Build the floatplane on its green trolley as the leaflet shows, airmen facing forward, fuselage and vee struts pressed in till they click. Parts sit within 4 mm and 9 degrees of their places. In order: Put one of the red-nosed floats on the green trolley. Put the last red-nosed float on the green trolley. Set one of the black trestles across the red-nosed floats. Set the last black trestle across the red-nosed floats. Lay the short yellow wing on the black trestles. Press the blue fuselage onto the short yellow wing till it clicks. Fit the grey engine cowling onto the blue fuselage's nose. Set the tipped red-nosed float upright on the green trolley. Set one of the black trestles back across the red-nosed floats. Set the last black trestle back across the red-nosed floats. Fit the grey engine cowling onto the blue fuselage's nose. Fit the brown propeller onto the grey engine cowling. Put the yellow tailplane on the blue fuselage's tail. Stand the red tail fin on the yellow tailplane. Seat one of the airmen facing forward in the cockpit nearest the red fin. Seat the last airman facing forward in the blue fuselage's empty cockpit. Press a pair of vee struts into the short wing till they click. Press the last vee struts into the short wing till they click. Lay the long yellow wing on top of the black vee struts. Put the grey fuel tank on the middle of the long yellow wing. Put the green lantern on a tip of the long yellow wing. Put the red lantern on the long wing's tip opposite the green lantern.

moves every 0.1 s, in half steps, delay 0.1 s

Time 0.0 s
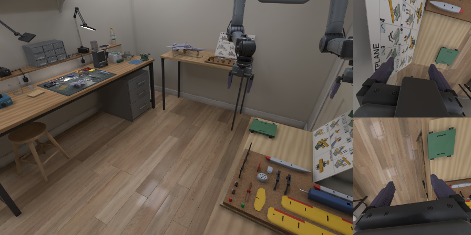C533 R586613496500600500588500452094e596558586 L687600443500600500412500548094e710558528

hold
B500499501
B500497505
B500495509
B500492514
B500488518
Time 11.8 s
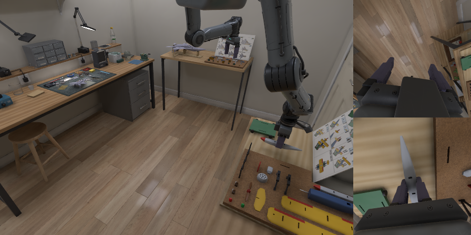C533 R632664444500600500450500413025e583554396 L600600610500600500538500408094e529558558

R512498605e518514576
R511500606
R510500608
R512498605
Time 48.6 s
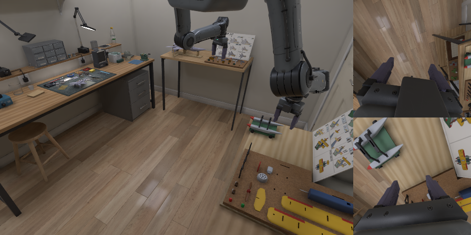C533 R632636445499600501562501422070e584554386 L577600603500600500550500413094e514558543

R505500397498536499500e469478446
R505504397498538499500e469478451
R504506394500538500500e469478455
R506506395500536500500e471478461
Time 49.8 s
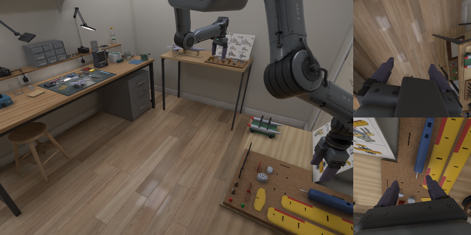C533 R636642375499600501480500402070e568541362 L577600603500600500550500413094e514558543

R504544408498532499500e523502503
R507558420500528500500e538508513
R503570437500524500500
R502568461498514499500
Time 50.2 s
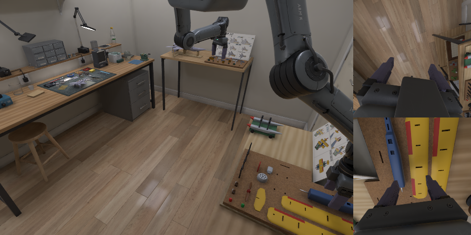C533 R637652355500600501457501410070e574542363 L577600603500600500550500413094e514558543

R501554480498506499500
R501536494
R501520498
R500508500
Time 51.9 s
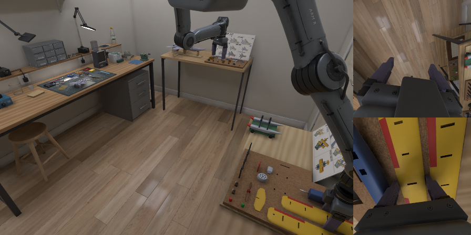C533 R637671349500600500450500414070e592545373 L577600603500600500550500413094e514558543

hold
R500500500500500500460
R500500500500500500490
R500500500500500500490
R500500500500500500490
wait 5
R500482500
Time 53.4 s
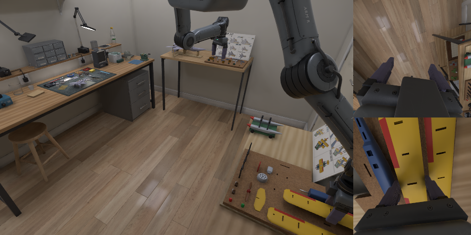C533 R637660351500600499448500415065e582543367 L577600603500600500550500413094e514558543

R496440579502526501500
R496458597500530500500
R496474606500534500500
R496488610502536501500e470536559
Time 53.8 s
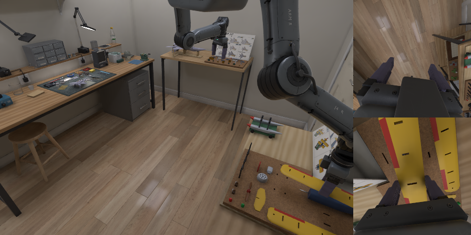C533 R636648369500600499432500426065e567545367 L577600603500600500550500413094e514558543

R498496611502534501500e476536566
R498500611500534500500e479532563
R499502609500534500500e482528563
R497502608500534500500e483522561
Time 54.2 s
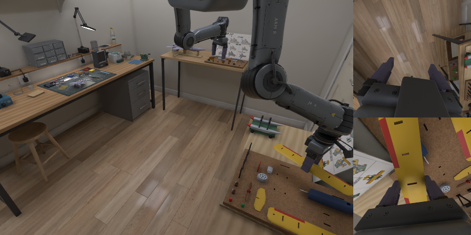C533 R636647394500600500415500447065e562553381 L577600603500600500550500413094e514558543

R497502608500534500500e485518555
R497502608500534500500
R497502608500534500500
R497502608500534500500
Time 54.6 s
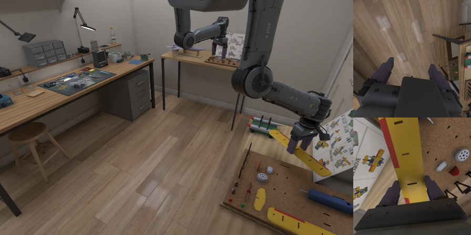C533 R635648418500600500404500472065e559557393 L577600603500600500550500413094e514558543

R495502607500534500500
R497502608500534500500
R497502608500534500500
R497500608501534498500
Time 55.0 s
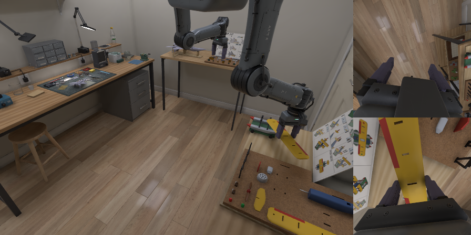C533 R634648445499600500400499502065e562560404 L577600603500600500550500413094e514558543

R495502607501534498500
R497502608500534500500
R497500608500534500500
R498500606500532500500
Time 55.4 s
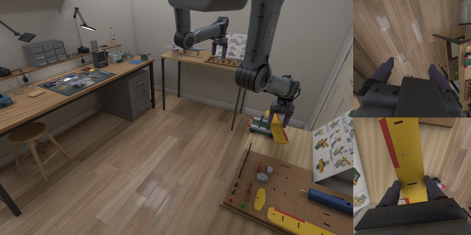C533 R633649466500600500403500525065e567561412 L577600603500600500550500413094e514558543

R496502601500532500500
R497504586500528500500
R497510563500520500500
R500514536500510500500
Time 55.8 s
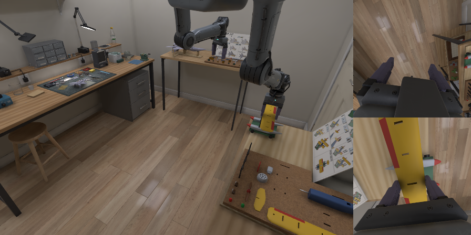C533 R633649487500600499411500546065e574560426 L577599604500600500550500413094e514558543

R501512516501504498500
R498508504
hold
hold
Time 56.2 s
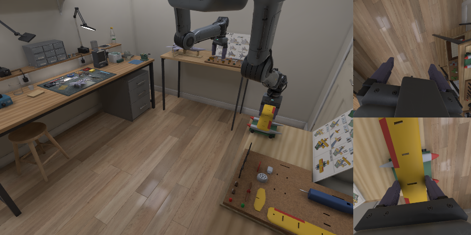C533 R633652490500600499413501549065e576559430 L577600603500600500550500413094e514558543

hold
R503504499501500503500
R503508499
R502508501
R500508500
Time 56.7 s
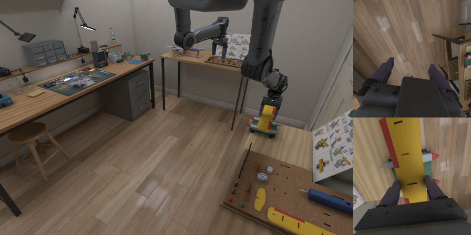C533 R633653490499600500413499549065e577559431 L577600603500600500550500413094e514558543

R498510499
R500512500
hold
hold
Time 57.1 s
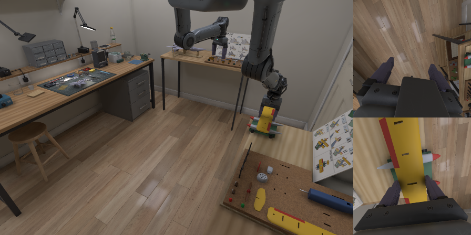C533 R633655490499600500413499549065e577559432 L577600603500600500550500413094e514558543

hold
R500502500500500500510
R500502500500500500505
hold
hold
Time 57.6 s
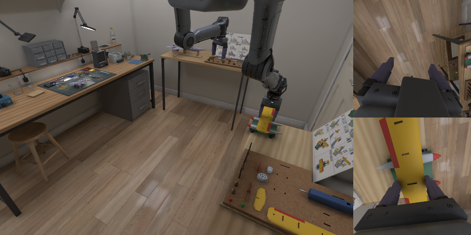C533 R633655490499600500413500549070e577559432 L577600603500600500550500413094e514558543

R500500500
hold
hold
hold
R499480497
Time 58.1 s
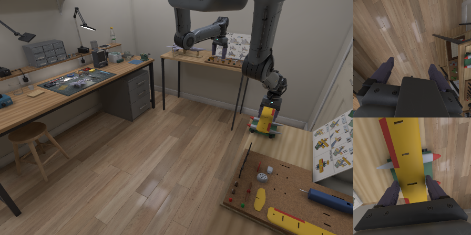C533 R633655490499600500413499549070e577559432 L577600603500600500550500413094e514558543

R500462491500498500500
R505460464500488500500
R509470437500478500478
R512486410500468500500
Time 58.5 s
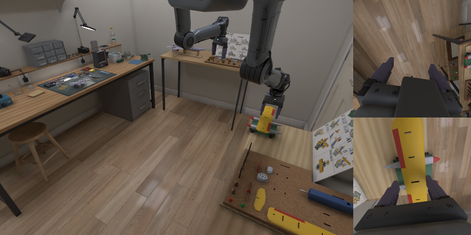C533 R634647482499600500409500541070e573560424 L577599604500600500550500413094e514558543

R512500396499462502500
R513508390499462502500
R516510389500462500500e477498452
R514510388500460500500
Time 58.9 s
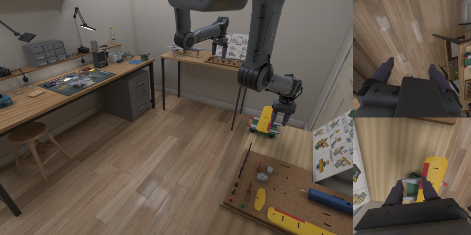C533 R636648462499600500401499517048e569561414 L577599603500600500550500413094e514558543

R513510390500460500500
R515510391500460500500
R513510390499462502500
R513510390499462502500
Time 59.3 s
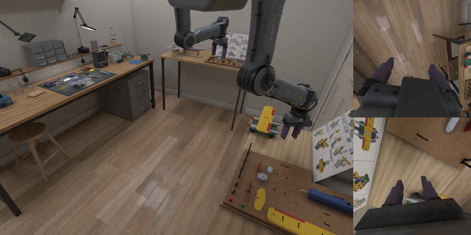C533 R639650437499600499401499486048e566560404 L577600603500600500550500413094e514558543

R515510391500462500500
R516510389500462500500
R513510390499460502500e520486447
R513510390499460502500e523482446
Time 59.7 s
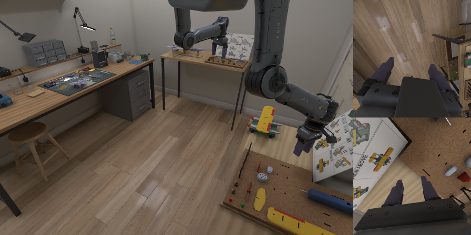C533 R643652412499600499410498457048e569557392 L577600603500600500550500413094e514558543

R513510390500462500500e529476443
R516508389500462500500e534470441
R515508391499460502500e539468446
R514508393499462502500e540468451
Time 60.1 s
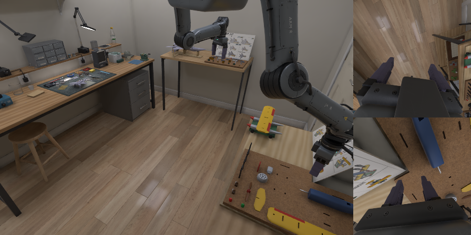C533 R645655388498600498427497432048e575552380 L577600603500600500550500413094e514558543

R513508399502464501500e541468458
R511510416500470500500e538474470
R508512439500478500500e532482485
R504514466500488500500e522492496
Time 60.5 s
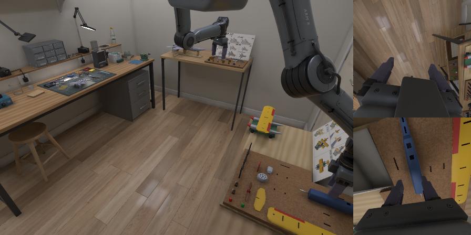C533 R648657367498600498447497415048e584545371 L577600603500600500550500413094e514558543

R500514487
R499508497
R500502500
hold
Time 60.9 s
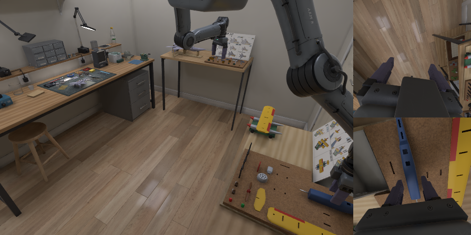C533 R648659364498600498450497414048e588544371 L577600603500600500550500413094e514558543

hold
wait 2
R500516500
R500530500
R499536502500498500500
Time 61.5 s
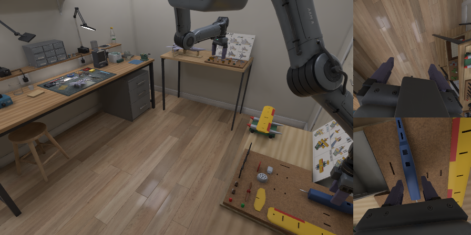C533 R648660364498600498450497414048e589545371 L577600603500600500550500413094e514558543

R500536500
R500528500
R502516501
R500508500
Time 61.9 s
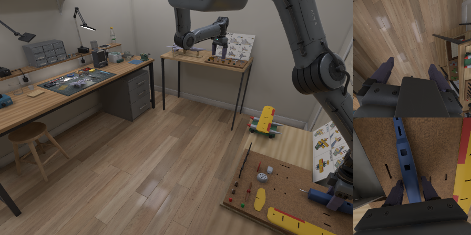C533 R648668364498600498450497413048e595546377 L577599604500600500550500413094e514558543

hold
hold
R500498500500500500460
R500500500500500500460
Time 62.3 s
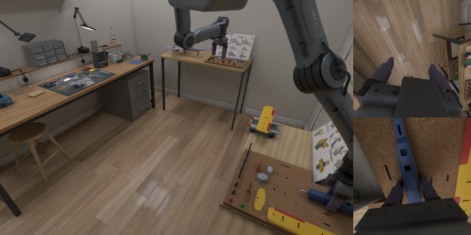C533 R648669364498600498450497413048e596546378 L577600603500600500550500413094e514558543

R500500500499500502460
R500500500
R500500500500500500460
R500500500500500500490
